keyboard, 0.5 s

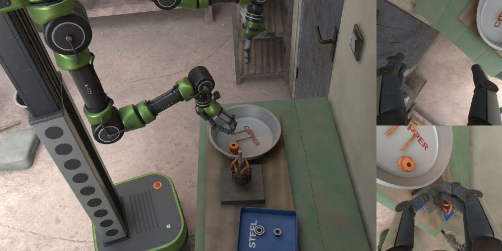R 5 1053 952, 58 78 -24, 73 -62 -28, 6, tips 0 -12 144, 12 11 145, -12 10 145. L 166 977 1306, 27 96 1, -84 24 -49, 126, tips 0 75 145, 12 -74 147, -12 -74 147. Base. Camera 1232, -10 72 68, 99 14 0

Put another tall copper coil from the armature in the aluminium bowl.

R> a10 r7 s62 k5 e18 l8 z3 thumb 0 -2 2 index 0 2 1 middle 0 2 1
